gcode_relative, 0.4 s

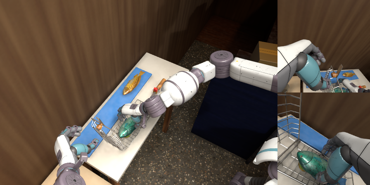R 729 227 69, 6 1 -100, 98 18 6, 65, tips 21 15 153, 33 101 155, 9 99 154. L 666 520 389, 14 -80 -59, -99 -16 -1, 58, tips 21 -19 153, 30 -97 154, 6 -97 154. Base. Camera 260 701 1167, 40 -47 -79, -75 -66 1

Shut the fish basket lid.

T1 G91 G1 X0.3 Y0.2 Z8.6 A0.0 B0.0 C0.0 S67.7
T1 M100 (thumb) -0.3 2.6 0.0
T2 G91 G1 X0.0 Y0.0 Z0.0 A0.0 B0.0 C0.0 S58.0
